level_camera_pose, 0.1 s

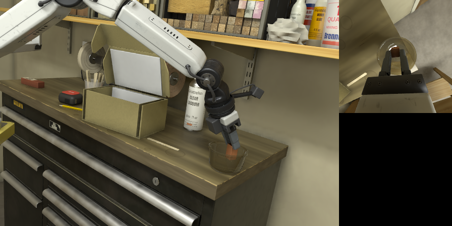R 186 248 722, 45 87 21, 42 0 -91, 19. Camera 321, 3 26 97, 99 -12 0
R547562430545587521542500409019

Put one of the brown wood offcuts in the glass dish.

R548566431543588520542500409013
